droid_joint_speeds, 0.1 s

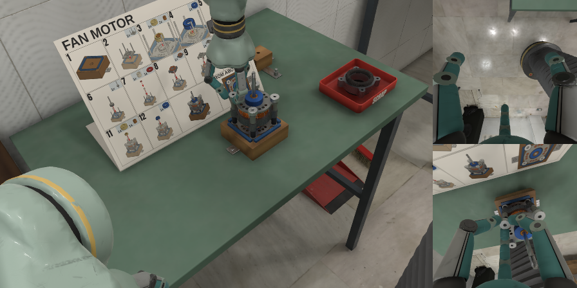R joints 105 31 -114 66 -101 97 -13, 617 -263 127, 0 1 -100, -97 -24 0, 15, tips 0 -15 146, 13 7 147, -14 8 146. L joints 115 43 -104 85 -111 116 -89, 539 290 231, 0 0 -100, 0 -100 0, 142, tips 0 82 147, 71 -41 147, -71 -41 147. Torso joints 341. Base. Camera 377 362 676, 29 -63 -72, -93 -35 -7

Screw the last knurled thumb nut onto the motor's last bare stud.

[-0.02, -0.01, 0.00, -0.02, 0.00, -0.01, -0.01, 1.00, 0.000, 0.000, 0.000, 0.000, 0.000, 0.000, 0.009, -0.006, -0.008, -0.01, -0.01, 0.00, -0.02, 0.00, 0.00, -0.01, 0.00, 0.000, 0.000, 0.000, 0.000, 0.000, 0.000, 0.000, 0.000, 0.000, 0.000, 0.000, 0.000, 0.00]
